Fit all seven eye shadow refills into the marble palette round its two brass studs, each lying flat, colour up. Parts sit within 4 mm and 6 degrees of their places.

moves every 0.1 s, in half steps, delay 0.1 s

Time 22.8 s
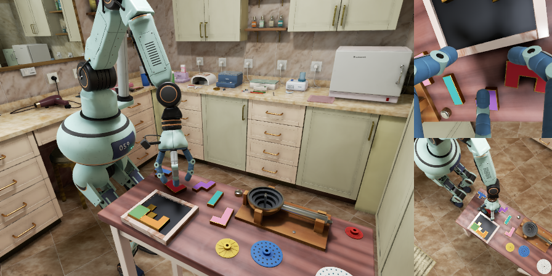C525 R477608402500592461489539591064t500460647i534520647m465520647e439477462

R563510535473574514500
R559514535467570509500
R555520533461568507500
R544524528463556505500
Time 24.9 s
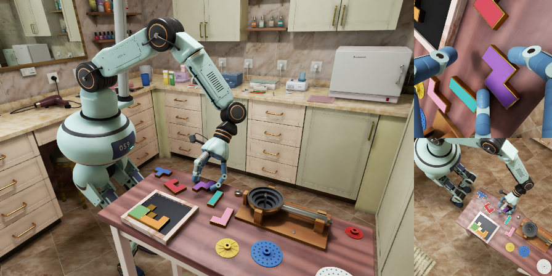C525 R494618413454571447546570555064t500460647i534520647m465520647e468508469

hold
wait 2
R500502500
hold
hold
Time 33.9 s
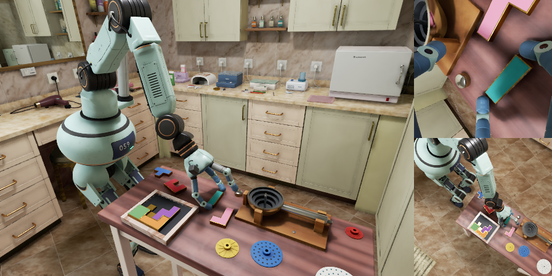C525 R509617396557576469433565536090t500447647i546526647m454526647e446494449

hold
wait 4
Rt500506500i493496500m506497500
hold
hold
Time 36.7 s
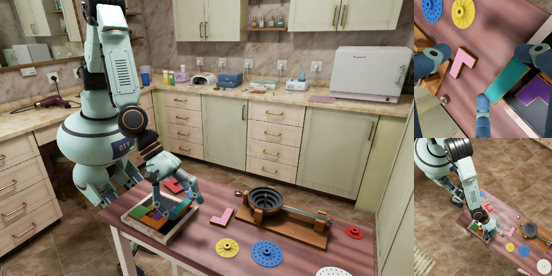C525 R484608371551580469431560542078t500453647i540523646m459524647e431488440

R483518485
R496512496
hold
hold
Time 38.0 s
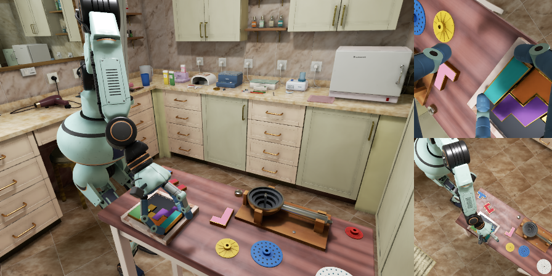C525 R479612366550581470431559543078t500453647i540523646m459524647e430492436

R498506502
R500506500
R500506500
hold
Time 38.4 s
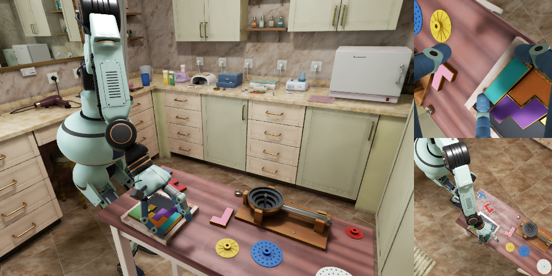C525 R479614366550581470431559543078t500453647i540523646m459524647e430493435

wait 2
Ri499500500m501500500
Ri500500501m500500501
R500498500t500498500i502501500m498501500
R500496500t500495500i503502500m497502500
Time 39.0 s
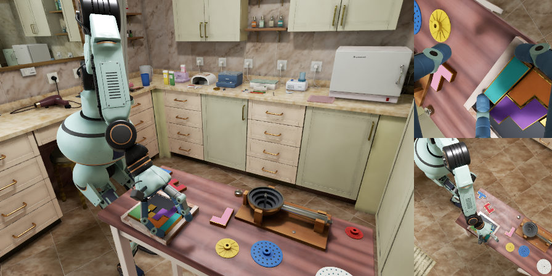C525 R479614366550581470431559543080t500453647i541524647m458524647e430494435

R500490500t500494500i505503499m496503499
R500482504498498498500i504502500m497502500
R496472526498484498500
R494466552498464498500
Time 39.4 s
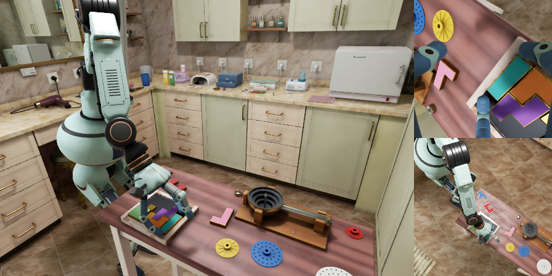C525 R479612366551581469431559542088t500448647i545526646m454527647e429492436

R491474578498444498500
R490488595498430498500
R489498603500422496500
R491502608502420494500
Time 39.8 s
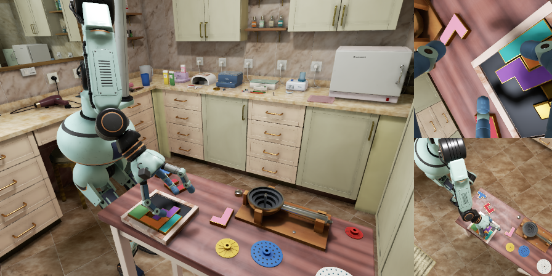C525 R478607382560579489422561513091t500447647i546527647m453527647e426486439

R489508609502420496500
R489514605502422496500
R492522594502430496500
R494526576504442496500
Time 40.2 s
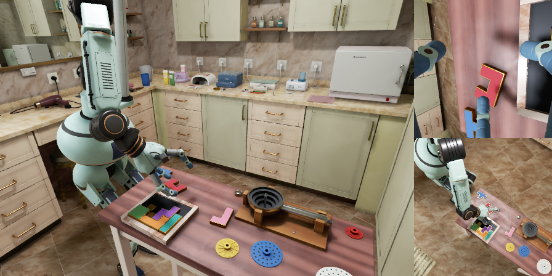C525 R476608406559577524429563469091t500447647i546527647m453527647e426487438

R496526550504462498500
R498522522502482500500
R499512508500494500500
R500504502
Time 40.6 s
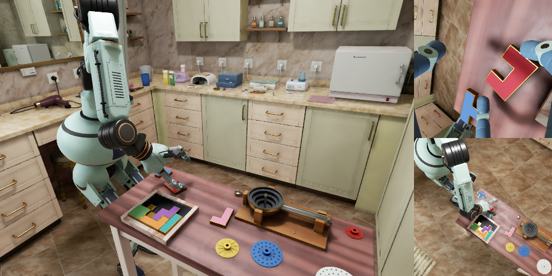C525 R474613418550576542442565451091t500447647i546527647m453527647e429491436

hold
hold
R500508498
R502514498
R502518498
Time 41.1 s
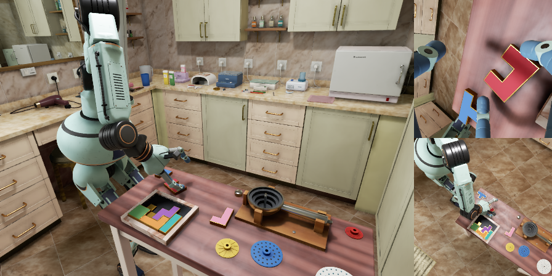C525 R474614418550576542443565450091t500447647i546527647m453527647e429492436

R500518500
R500514500
R500510500
hold
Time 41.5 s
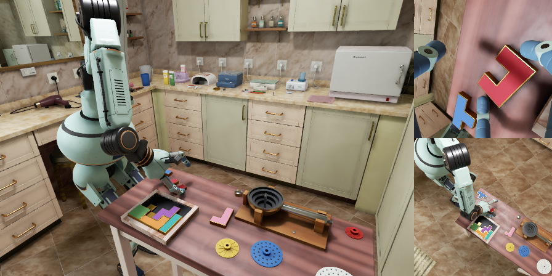C525 R475618418550576542443565450091t500447647i546527647m453527647e430495434

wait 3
Rm500500499
hold
hold
Rt500506500i493496500m506497500
hold
Rt500505500
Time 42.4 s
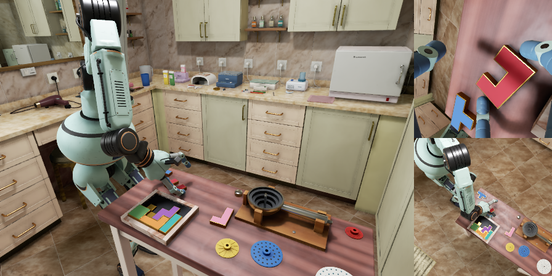C525 R475618418550576542442565450088t500448647i545526647m455526646e430495434

Rm503498500
Ri495498500m504498501
Ri493497500m505497501
Ri492496499m507497500
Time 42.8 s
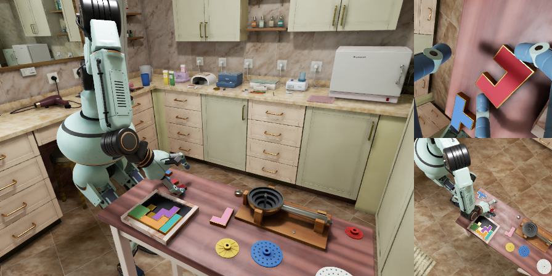C525 R475618418550576542442565450079t500453647i541523647m458524647e430495434

Ri491496499m508497499
Ri491497498m509498498
Ri490499498m510499498
hold
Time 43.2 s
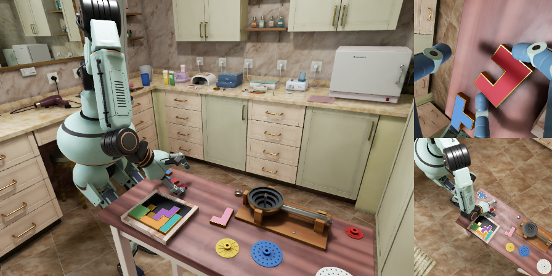C525 R475618418550576542442565450077t500453647i539521647m458522647e430495434

hold
R500488500498500500500
R500474500496504500500
R501466492493526507500
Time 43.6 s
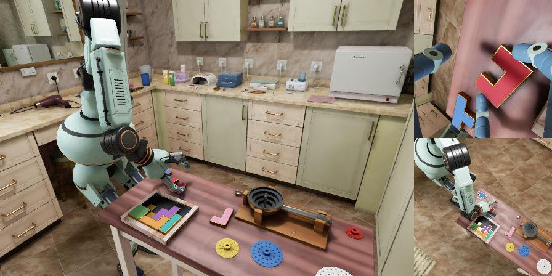C525 R475617418550576541442565450077t500453647i539521646m458523647e430494435

R504464480493552517500
R506470474494566522500
R506480472494570522500
R506486470494574522500
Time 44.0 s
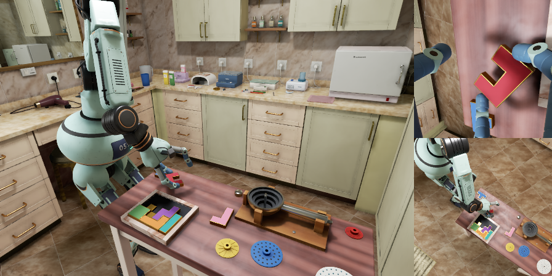C525 R475611414552583521423556470077t500453647i539521646m458523647e428483443

R505490468495574518500
R505492468493574513500
R505492468493576513500
R505494468493576511500
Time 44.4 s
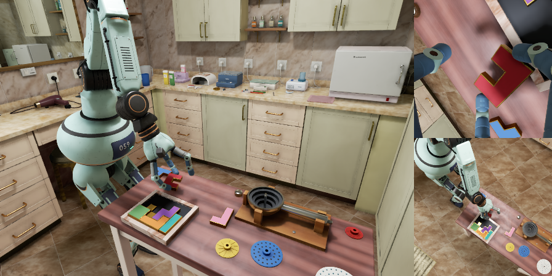C525 R476608405542590486413544521077t500453647i539521646m458523646e430477452

R507496466491574507500
R505498468492574505500
R503498470492570503500
R505498470490572499500
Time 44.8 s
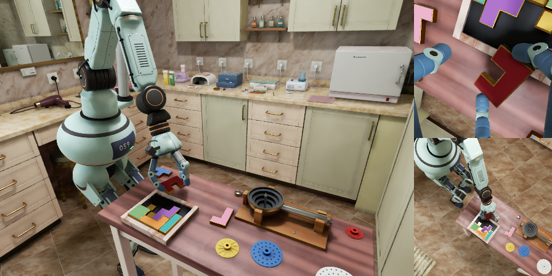C525 R476607397523590463434542563077t500453647i539521646m458523646e434476458

R505498468486574497500
R505498468484574497500
R503502470484574495500
R503502470485576493500
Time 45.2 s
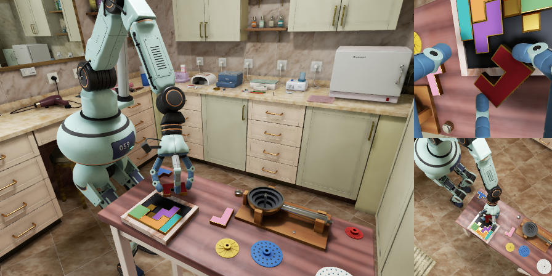C525 R476607390499586448478550583077t500453647i539521646m458523646e441480459

R502504472485574493500
R502506474483570493500
R504508474481568492500
R502512480486550495500
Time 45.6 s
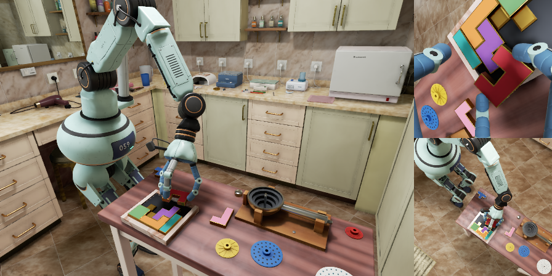C525 R476608384475580445526560575077t500453647i539521646m458523646e449489457

R501516490492528497500
R500510496496512500500
hold
hold
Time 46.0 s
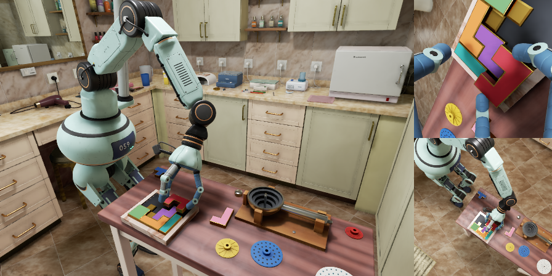C525 R475610382465577447541564565077t500453647i539521646m458523646e453496454

R500502498502498496500
R498504498504500494500
R498506498
R500506500
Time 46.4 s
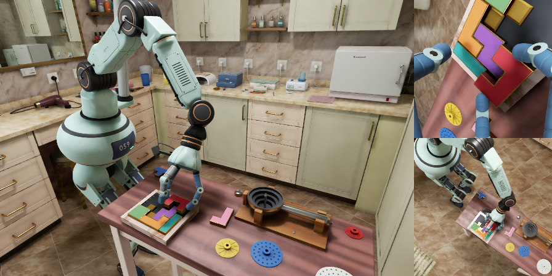C525 R475611382467579448543562566077t500453647i539521646m458523646e453496454

R500508500
R500508500
R500508500
R500506500
